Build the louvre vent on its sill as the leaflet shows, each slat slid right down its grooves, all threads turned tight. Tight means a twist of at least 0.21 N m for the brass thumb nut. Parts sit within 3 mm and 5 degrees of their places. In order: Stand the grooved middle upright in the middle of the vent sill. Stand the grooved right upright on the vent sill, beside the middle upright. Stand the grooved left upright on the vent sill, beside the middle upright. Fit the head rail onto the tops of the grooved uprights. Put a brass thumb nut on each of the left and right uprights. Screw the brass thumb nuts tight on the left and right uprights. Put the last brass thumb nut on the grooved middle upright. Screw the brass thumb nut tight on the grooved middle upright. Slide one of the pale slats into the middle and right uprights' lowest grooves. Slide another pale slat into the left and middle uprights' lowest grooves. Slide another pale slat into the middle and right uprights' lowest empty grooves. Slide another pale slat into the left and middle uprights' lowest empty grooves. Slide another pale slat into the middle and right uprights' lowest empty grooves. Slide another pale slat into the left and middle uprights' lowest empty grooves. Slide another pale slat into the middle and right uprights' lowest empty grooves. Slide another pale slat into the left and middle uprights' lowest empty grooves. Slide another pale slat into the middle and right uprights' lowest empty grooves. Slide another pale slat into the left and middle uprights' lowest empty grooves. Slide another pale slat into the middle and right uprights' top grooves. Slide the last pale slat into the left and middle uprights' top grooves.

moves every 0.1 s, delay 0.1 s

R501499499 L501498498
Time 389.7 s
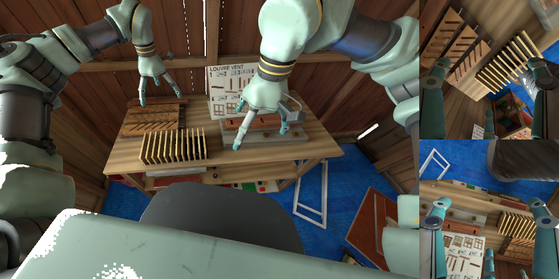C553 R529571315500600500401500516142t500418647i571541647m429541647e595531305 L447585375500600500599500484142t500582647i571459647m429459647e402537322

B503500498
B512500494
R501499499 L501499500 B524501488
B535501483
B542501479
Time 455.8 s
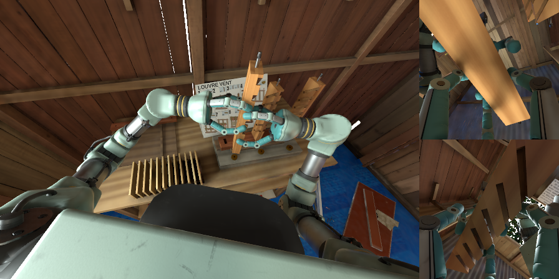C553 R524574323401500515485500401112t500440647i557533646m444535646e569628271 L522564323599499484516501599071t500545649i535475648m465475648e410604308

R517499496i493496501e509498499
R529499493501500499500e519497497
R537498490503500498500e527495495
R535498488510499493500e537492495 L500502503501499500500
R526497489521499485500m501499500e543486498 L500507510501498500500
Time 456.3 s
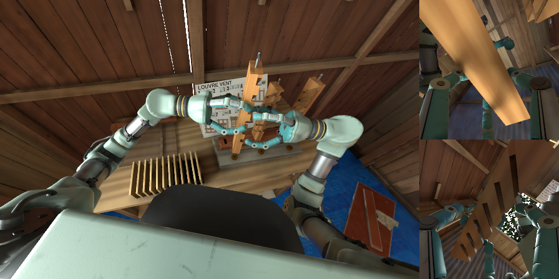C553 R531574322401500515485500401105t500440646i552530646m447531647e575627270 L522564323599499484516501599071t500545649i535475648m465475648e410604308

R515497491531497478500e546480503 L498515520500495500500
R509496492536495475500e547475505 L497522530500492500500
R507497493537492474500e545471506 L496528537500488500500
R506497492537490474500e544468505 L496531541500485501500
R505497492536487473500e541465507 L496532541500483501500
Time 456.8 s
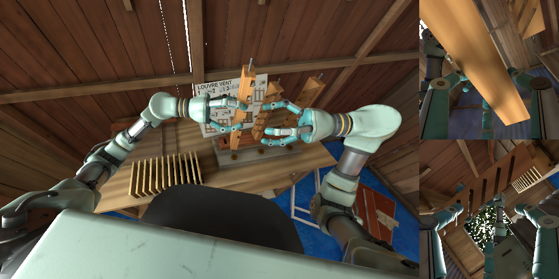C553 R541574318404524516497546411104t500440646i552530646m448530647e594618271 L521572333600499493507500600071t500545649i535475648m465475648e410607305

R505496491535485473500e538463508 L496533541500483501500
R505496492533483473500 L497532540501485500500
R504497492532481474500 L497529537501488500500
R503497493531478474500 L497525527500492500500
R503497492529476474500 L498521515
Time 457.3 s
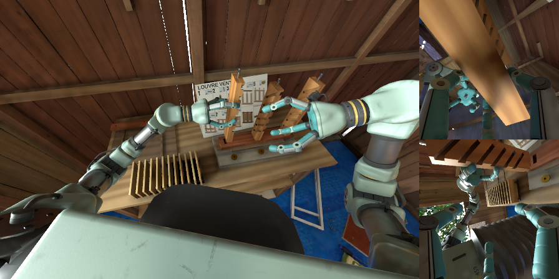C553 R543574315415551515536576446104t500440646i552530646m448530647e611602274 L519586351599500515485500599071t500545649i535475648m465475648e411613300

R503497492528474474500 L499515505
R503497492526472475500e515455513
R502497492524470475500
R502497492522469475500
R502497493520467475500
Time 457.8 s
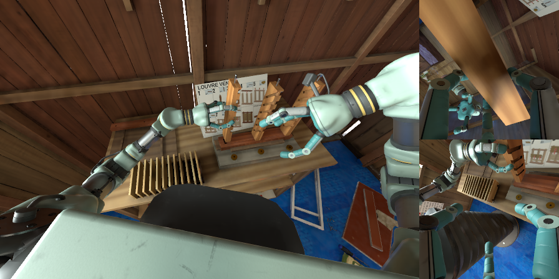C553 R545574312437577513578563508104t500440646i552530646m448530647e621581279 L519594357598500520480501598071t500545649i535475648m465475648e413615298

R503497493518466475500
R503497492515464475500 L499498498
R503498491513463475500
R503498491510462476500e492457515
R502498491508461477500
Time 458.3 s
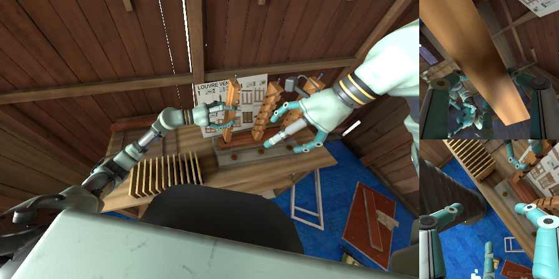C553 R548574309465593509575522563104t500440646i552530646m448530647e622559285 L519594357598500520480501598071t500545649i535475648m465475648e412615298

R503498491506461478500
R504498490504462478500
R504498490501468481500
R504498490500475486500
R503498493499484491500
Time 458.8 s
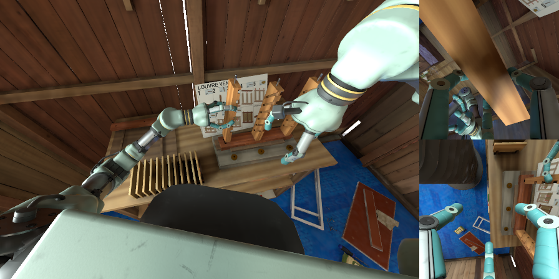C553 R551574305494600506530496595104t500440646i552530646m448530647e618541290 L519594357598500520480501598071t500545649i535475648m465475648e412615298

R502499495
hold
hold
hold
hold
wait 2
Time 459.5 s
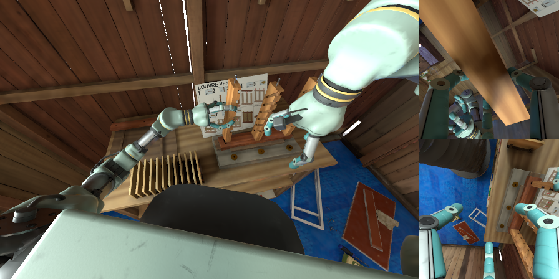C553 R552574304501600505516495599104t500440646i552530646m448530647e616537291 L519594357598500520480501598071t500545649i535475648m465475648e412615298

R498499499 L500497499
hold
hold
L500498498
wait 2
L499499499
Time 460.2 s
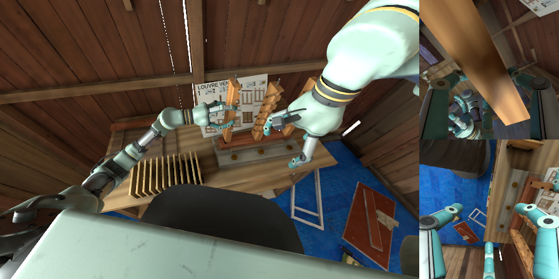C553 R551574304501600505516495599104t500440646i552530646m448530647e616537291 L519593356598500520480501598071t500545649i535475648m465475648e412615298

L499501499
L498503499
L498505499500500499500
L498505499
L499505499
L500504498
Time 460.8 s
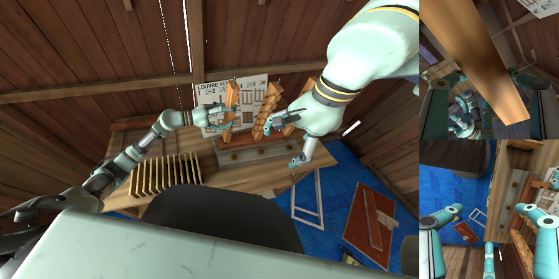C553 R551574304501600505516495599104t500440646i552530646m448530647e616537291 L518596357598500520480501598071t500545649i535475648m465475648e413616297

L500504498
L500505498
L500505499
L500505499
L500504499
